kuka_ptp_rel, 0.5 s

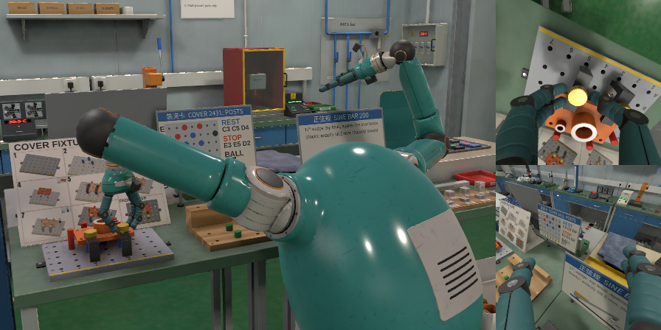R joints 31 89 70 113 96 -97 102, 405 -424 403, 89 21 -42, 28 -96 11, 126, tips 0 -75 146, 12 74 147, -12 74 147. L joints 145 79 -116 99 -64 76 131, 525 278 91, 1 -3 -100, -2 100 -3, 34, tips 0 26 145, 12 -25 147, -12 -25 147. Torso joints 377. Base. Camera -642 956 547, 70 -67 -23, -70 -72 -1

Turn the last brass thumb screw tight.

R: PTP_REL {A1 -0.08, A2 -0.21, A3 -0.06, A4 0.15, A5 -0.06, A6 0.03, A7 -0.03}
L: PTP_REL {A1 2.77, A2 -0.63, A3 -3.86, A4 1.28, A5 0.08, A6 -2.19, A7 27.59}
L: GRIP(24.7)
L: SET_thumb({thumb_x 0.0, thumb_y -4.1, thumb_z 0.0})
L: SET_index({index_x 0.0, index_y 5.8, index_z 0.5})
L: SET_middle({middle_x 0.0, middle_y 3.3, middle_z 0.1})
SET_torso({t1 1.0})
